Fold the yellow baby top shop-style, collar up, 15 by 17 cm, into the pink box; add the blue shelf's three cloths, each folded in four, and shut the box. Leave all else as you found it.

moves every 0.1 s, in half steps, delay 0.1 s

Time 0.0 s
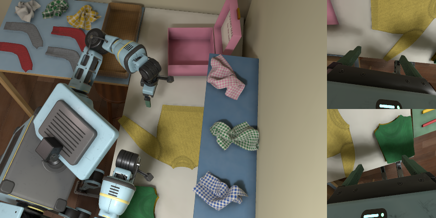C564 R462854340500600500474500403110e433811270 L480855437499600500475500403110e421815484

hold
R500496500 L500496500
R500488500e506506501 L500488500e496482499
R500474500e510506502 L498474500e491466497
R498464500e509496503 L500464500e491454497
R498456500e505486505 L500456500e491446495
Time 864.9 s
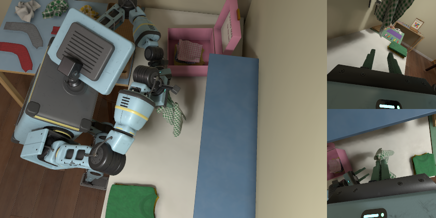C564 R502803399540591495487501401003e447777337 L495852430522520404405482474036e450839551

R502462514 L512494460470500505500
R502464512 L514494459470500505500
R502466512 L514494461470500505500
R502468510 L515494463468500505500
R500474510 L513494466468500505500
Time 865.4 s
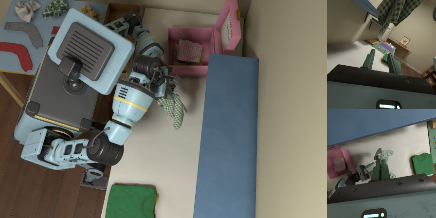C564 R503794402540591495486501401003e446773343 L499851421522497402406472480036e452858542

R501480508 L511494468470500505500e486594435
R501484506 L511494468470500503500e481588430
R501490504 L512494472470500503500e474586423
R503504506 L503502504500500500500
hold
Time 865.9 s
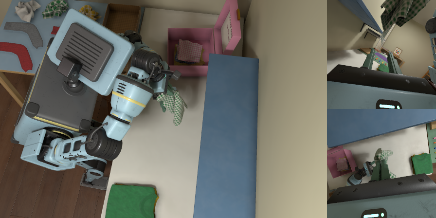C564 R502788403541591495487501401003e445772347 L501850414522479405407467485036e450876531

L503502504
hold
hold
L503498506
L505490505
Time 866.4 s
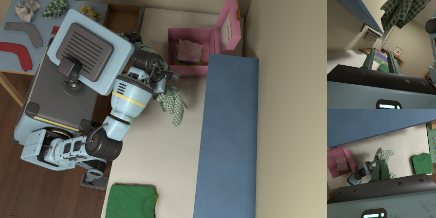C564 R502789403541591495486501401003e445772347 L501850414522479405407468485036e450876531

L505484503
L500484500
hold
hold
hold
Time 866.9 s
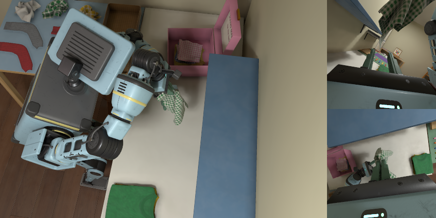C564 R503789403541591495486501401003e445772347 L502847415522479405407467486036e451874531

hold
hold
hold
hold
L500500500
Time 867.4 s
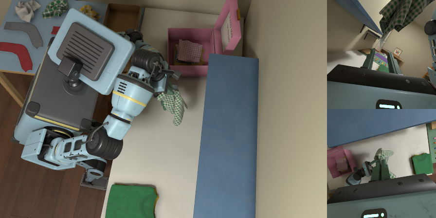C564 R503789404541591495486500401003e445772347 L502847415522479405407467485036e451874531

hold
hold
hold
hold
hold
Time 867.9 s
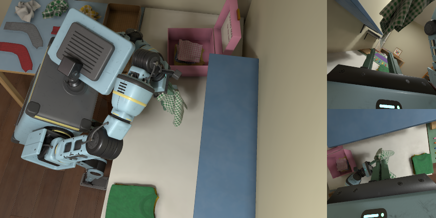C564 R503789404541591495486500401003e445772347 L502847415522479405407467485036e451874531

hold
hold
hold
hold
hold
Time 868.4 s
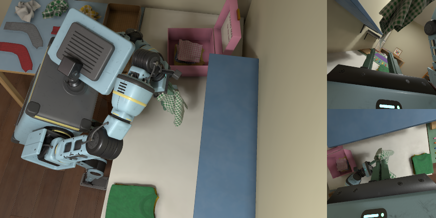C564 R503789404541591495486500401003e445772347 L502847415522479405407467485036e451874531

hold
hold
hold
hold
hold
